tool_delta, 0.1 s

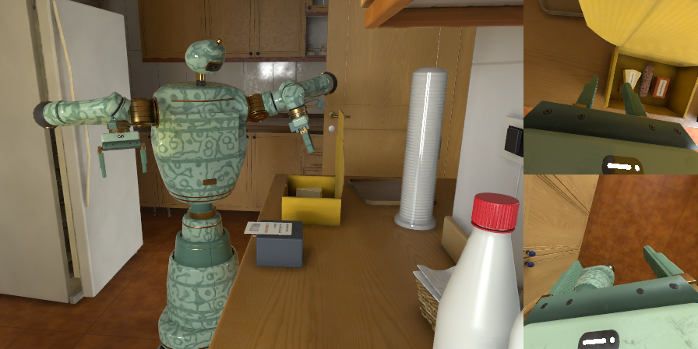R -430 300 1196, 15 94 -30, -91 1 -41, 110. L 176 265 1395, 35 94 -7, -15 -1 -99, 44. Base. Camera 451, 0 25 97, 100 0 0

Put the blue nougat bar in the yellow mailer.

R500500500500500500500 L522448495502500501500 B500500500
